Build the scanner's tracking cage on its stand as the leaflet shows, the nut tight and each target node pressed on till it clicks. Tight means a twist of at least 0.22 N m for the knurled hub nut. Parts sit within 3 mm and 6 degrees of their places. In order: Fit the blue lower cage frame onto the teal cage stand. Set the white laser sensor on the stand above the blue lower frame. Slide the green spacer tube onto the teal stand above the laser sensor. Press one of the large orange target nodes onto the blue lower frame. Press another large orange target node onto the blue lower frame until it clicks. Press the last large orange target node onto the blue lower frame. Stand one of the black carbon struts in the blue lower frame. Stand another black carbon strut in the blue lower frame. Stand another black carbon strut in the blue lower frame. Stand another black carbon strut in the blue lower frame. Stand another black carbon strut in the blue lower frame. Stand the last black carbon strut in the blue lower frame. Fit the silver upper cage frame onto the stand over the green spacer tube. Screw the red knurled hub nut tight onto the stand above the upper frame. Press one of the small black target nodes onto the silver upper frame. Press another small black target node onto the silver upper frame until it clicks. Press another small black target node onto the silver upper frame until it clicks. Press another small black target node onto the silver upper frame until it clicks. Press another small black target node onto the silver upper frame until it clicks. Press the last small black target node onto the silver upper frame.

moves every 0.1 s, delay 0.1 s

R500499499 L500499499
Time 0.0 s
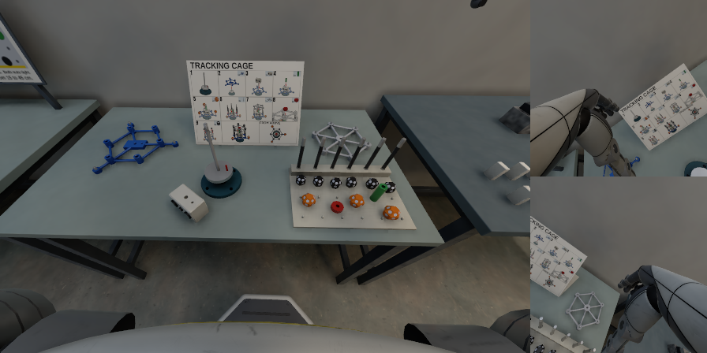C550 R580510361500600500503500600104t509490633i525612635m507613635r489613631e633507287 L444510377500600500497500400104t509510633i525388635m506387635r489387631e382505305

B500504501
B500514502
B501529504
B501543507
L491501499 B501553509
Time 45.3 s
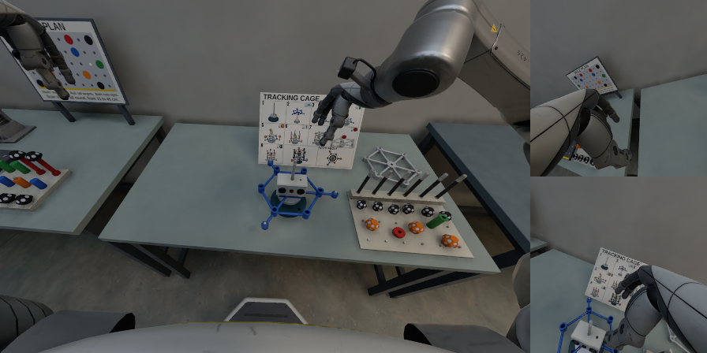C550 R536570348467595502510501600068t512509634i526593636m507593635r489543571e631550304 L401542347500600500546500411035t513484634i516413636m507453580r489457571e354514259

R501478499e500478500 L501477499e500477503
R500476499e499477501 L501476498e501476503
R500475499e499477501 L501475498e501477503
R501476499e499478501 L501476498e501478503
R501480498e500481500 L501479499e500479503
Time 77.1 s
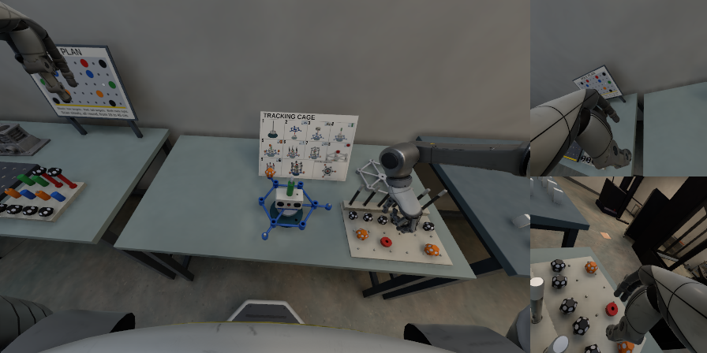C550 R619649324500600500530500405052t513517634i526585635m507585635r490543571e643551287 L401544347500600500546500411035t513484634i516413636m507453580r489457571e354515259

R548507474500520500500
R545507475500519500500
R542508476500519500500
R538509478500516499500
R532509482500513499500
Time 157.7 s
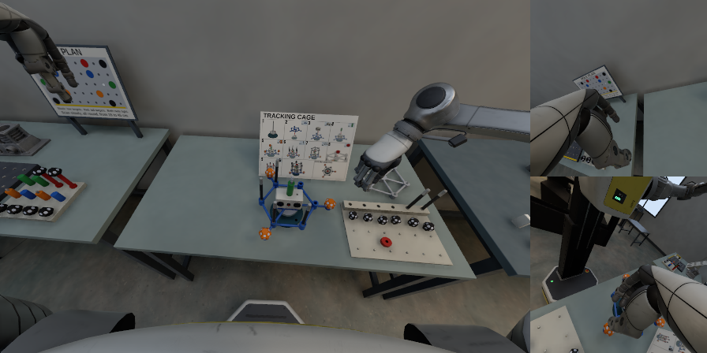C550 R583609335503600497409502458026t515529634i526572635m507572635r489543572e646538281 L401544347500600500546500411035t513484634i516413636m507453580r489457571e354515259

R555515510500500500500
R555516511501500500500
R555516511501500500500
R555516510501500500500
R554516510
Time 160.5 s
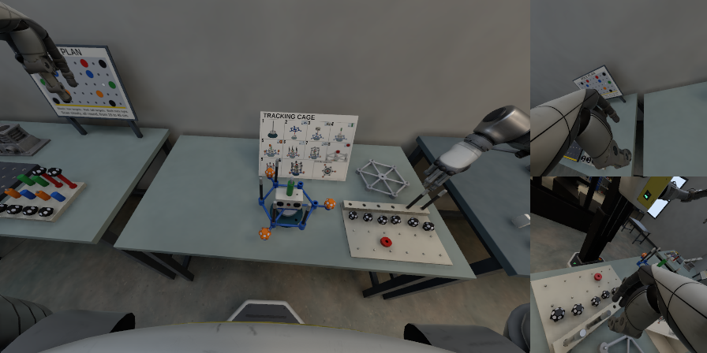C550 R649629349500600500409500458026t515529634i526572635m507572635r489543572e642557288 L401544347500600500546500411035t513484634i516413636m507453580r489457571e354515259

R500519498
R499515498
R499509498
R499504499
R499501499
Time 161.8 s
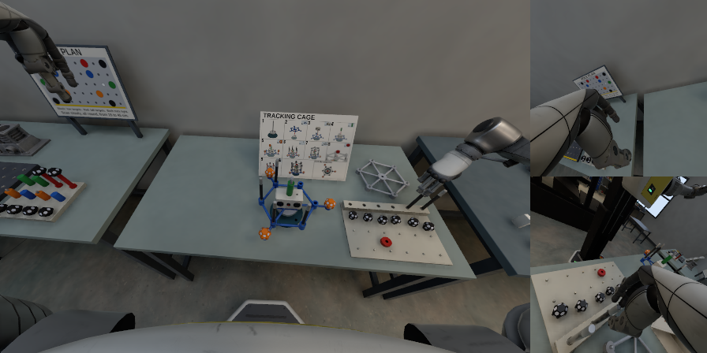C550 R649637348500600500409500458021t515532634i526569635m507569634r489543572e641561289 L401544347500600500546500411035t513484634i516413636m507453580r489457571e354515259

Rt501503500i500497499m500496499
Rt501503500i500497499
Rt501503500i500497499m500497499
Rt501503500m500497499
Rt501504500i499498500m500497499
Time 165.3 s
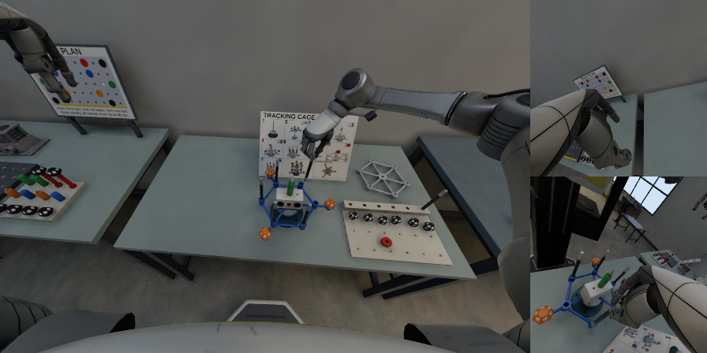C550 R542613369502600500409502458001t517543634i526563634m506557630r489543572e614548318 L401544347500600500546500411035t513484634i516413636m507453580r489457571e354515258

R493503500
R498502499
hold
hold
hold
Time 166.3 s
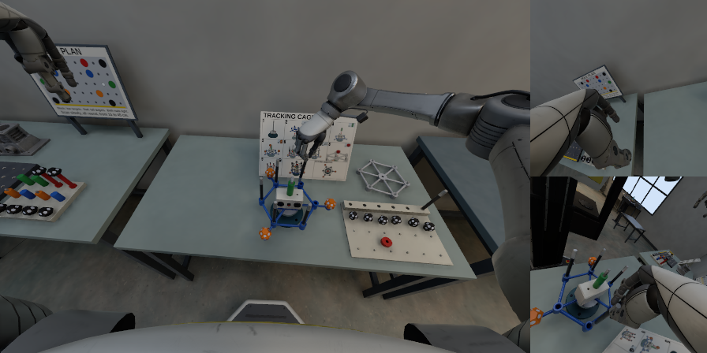C550 R540614370501600501409502458001t517543634i526563634m506557630r489543572e613549319 L401544347500600500546500411035t513484634i516413636m507453580r489457571e354515258

hold
R501500500498500498500
R502501501496500497500
R501501501497500497500
R501500500498500498500
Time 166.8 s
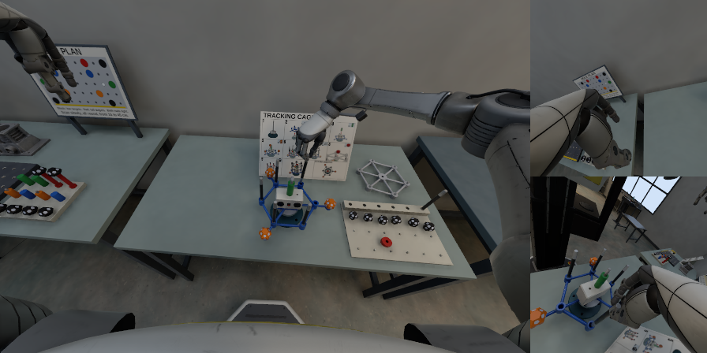C550 R540614371504600497409503458001t517543634i526563634m506557630r489543572e610549320 L401544347500600500546500411035t513484634i516413636m507453580r489457571e354515258

hold
hold
hold
R500503498
R499507498501500501500
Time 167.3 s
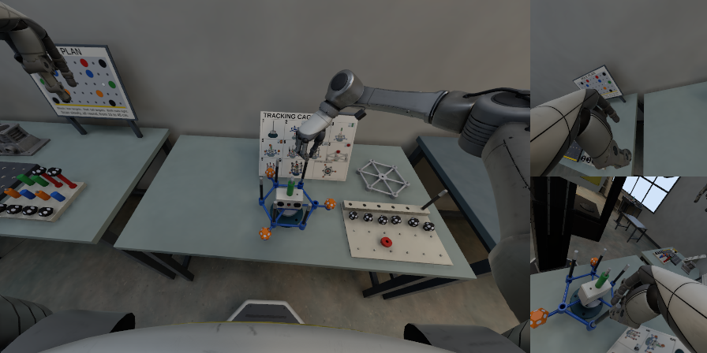C550 R540615371505600496409503458001t517543634i526563634m506557630r489543572e610549321 L401544347500600500546500411035t513484634i516413636m507453580r489457571e354515258

R500509498
R501509498
R501509498
R501510499
R501509499
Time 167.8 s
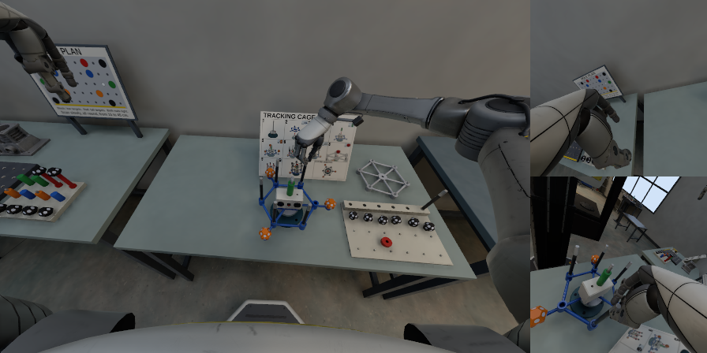C550 R540620370504600497409503458001t517543634i526563634m506557630r489543572e610552320 L401544347500600500546500411035t513484634i516413636m507453580r489457571e354515258

R500508499
R500505499
R501503499
hold
hold
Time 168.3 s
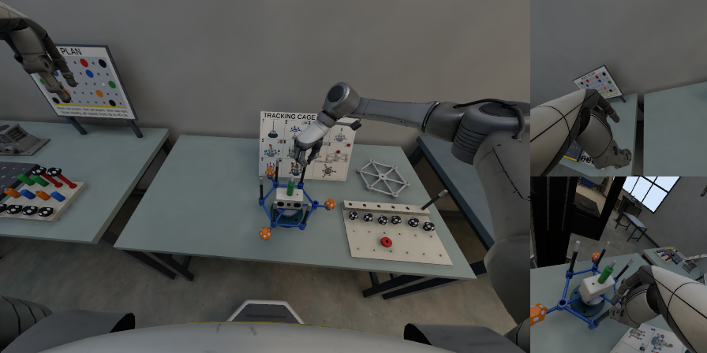C550 R540623371504600497409503458001t517543634i526563634m506556630r489543572e610554321 L401544347500600500546500411035t513484634i516413636m507453580r489457571e354515258

hold
Rt501503499i499497499m500498499
R501500498t500501500i500499500m500499500
Rt500499500i500501500m500501500
hold
R501499499i500501500m500502500
Rt500499500i500501500
Rt500497500i500503500m500504501
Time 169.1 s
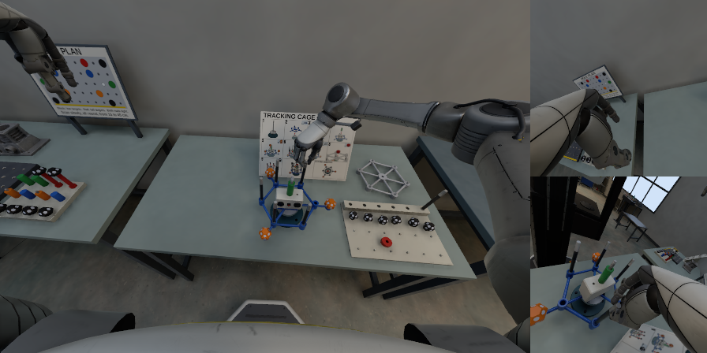C550 R540623370504600497409503458004t517541635i526565634m506558630r489543572e610554320 L401544347500600500546500411035t513484634i516413636m507453580r489457571e354515258

Rt499492500i500509501m500511503
Rt498489500i500510501m501513504
Ri500507501
Ri499502501m501504502
R501498499i499499500m500501501
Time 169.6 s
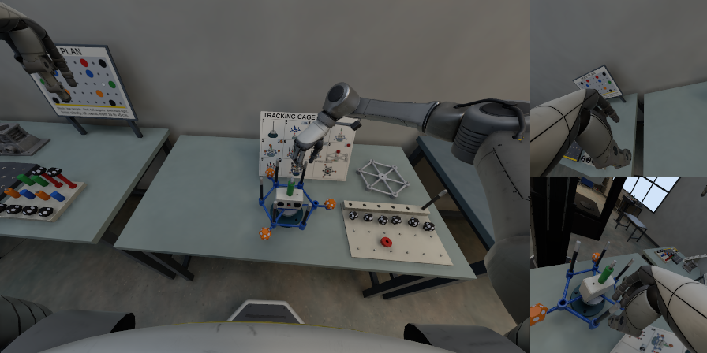C550 R540623370504600497409503458027t515530635i526576635m507571634r489543572e610554320 L401544347500600500546500411035t513484634i516413636m507453580r489457571e354515258

R501491499i500498500
R503482498500499500500i500497500
R509473497500495500500
R518468495500490500500i500498500
R531471493500483501500
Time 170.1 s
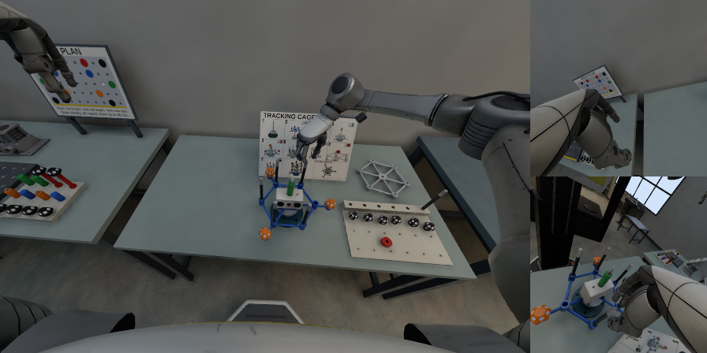C550 R543613370505600498413503452026t515529635i526572635m507571635r489543572e612549320 L401544347500600500546500411035t513484634i516413636m507453580r489457571e354515258

R542479491499477501500
R551490490499472500500e506491496
R555498489499469500500e504492497
R556505489499468500500
R555508488499468500500
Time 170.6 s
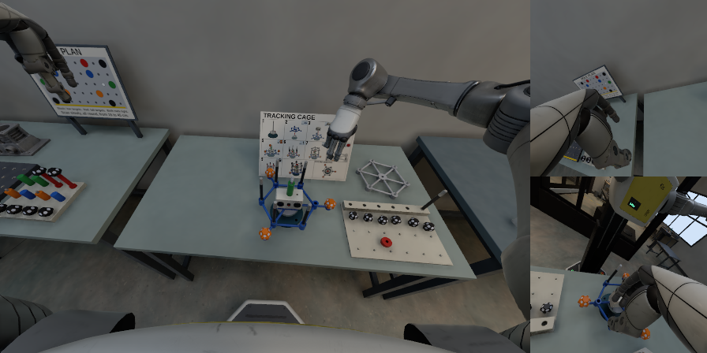C550 R568608365503600500446501416026t515529635i526572635m507571635r489543572e616544316 L401543347500600500546500411035t513484634i516413636m507453580r489457571e354515258

R556509488500469500500
R556510488500469499500
R557511488499468499500
R555511489499468499500e507490494
R555511489499468499500e508485492
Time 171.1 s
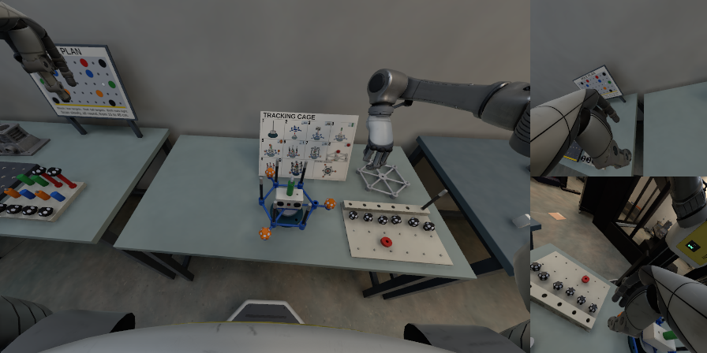C550 R596614360502600501498501400026t515529635i526572635m507571635r489543572e623541311 L401544347500600500546500411035t513484634i516413636m507453580r489457571e354515258

R556510489499468499500e511486488
R556510488499468500500
R556510488499469500500
R556510488500469499500
R556510489500468499500
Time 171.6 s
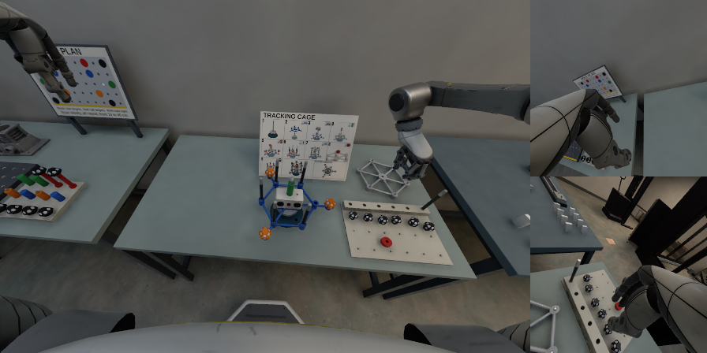C550 R624619355500600501552501414026t515529635i526572635m507571635r489543572e631535302 L401543347500600500546500411035t513484634i516413636m507453580r489457571e354515258

R556510489499468499500
R555510489499469499500
R553510488500470499500
R549509489500472499500
R541507491500476499500
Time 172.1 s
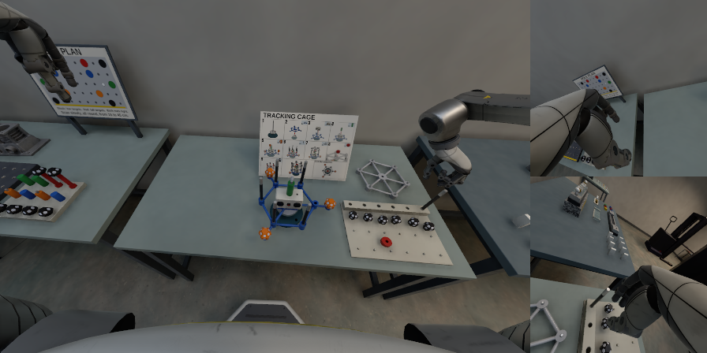C550 R652625350500600500588500453026t515529635i526572635m507571635r489543572e641532287 L401543347500600500546500411035t513484634i516413636m507453580r489457571e354515259

R532505493500481499500
R522504494500487499500
R513502496500492500500
R507501498501496500500
R503500499501498500500
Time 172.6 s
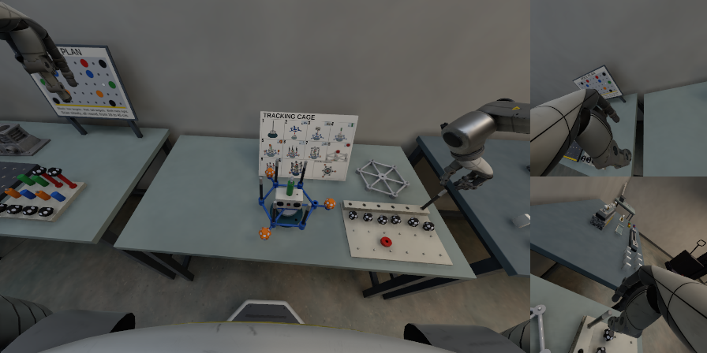C550 R662627348500600500596500473026t515529635i526572635m507571635r489543572e645532280 L401544347500600500546500411035t513484634i516413636m507453580r489457571e354515259

hold
R500499498
hold
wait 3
R499499499
R498499499
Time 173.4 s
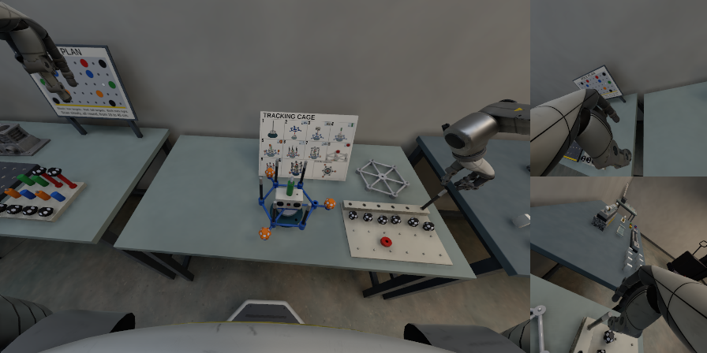C550 R663627348500600500596500474026t515529635i526572635m507571635r489543572e645532280 L401543347500600500546500411035t513484634i516413636m507453580r489457571e354515259

hold
hold
hold
R500505498
R500512498
R500518498
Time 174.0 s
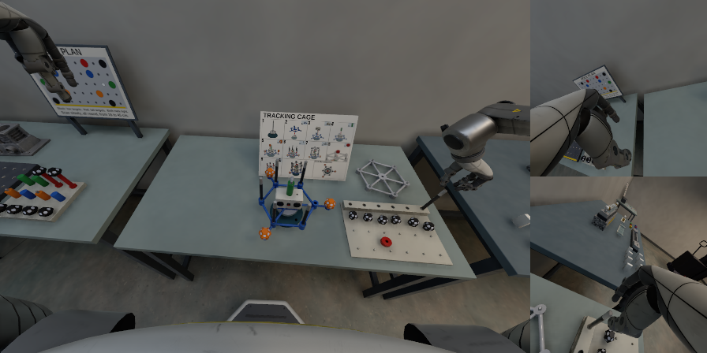C550 R662629347500600500596500474026t515529635i526572635m507571635r489543572e645533281 L401543347500600500546500411035t513484634i516413636m507453580r489457571e354515259

R499520498
R499516498
R500510498
R500504499
R499501499
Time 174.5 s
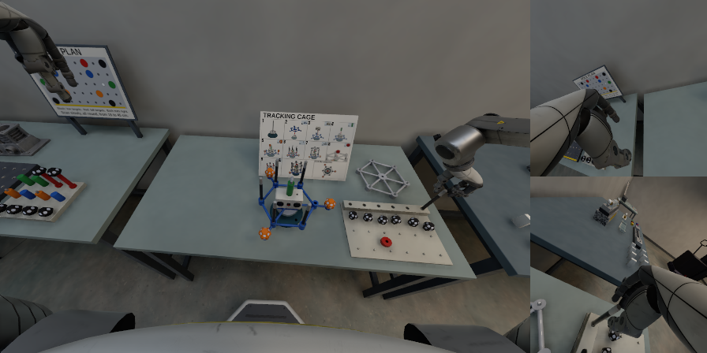C550 R662637347500600500596500474026t515529635i526572635m507571635r489543572e644536283 L401543347500600500546500411035t513484634i516413636m507453580r489457571e354515259

R499500499
hold
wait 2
Rt501504500i501498500m500498500
Ri500496499m500496498
Rt501504500i500496499m500496498
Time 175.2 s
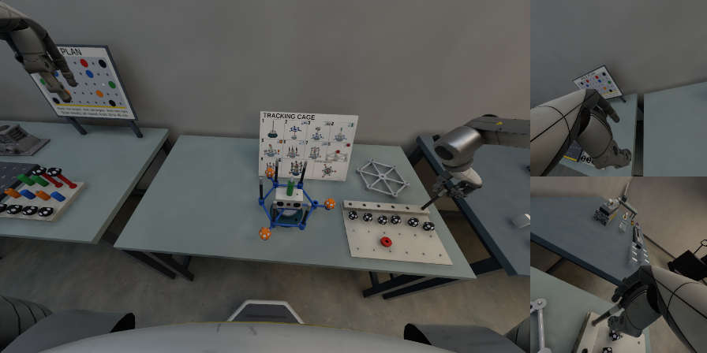C550 R662637347500600500596500474021t516532635i526570635m507569634r489543572e644537283 L401543347500600500546500411035t513484634i516413636m507453580r489457571e354515259

Rt501505500i500496499m500496498
Rt501505500i500497499m500497499
Rt501505499i500497499m500497499
Rt501505499i499497499m500497499
Rt501505500
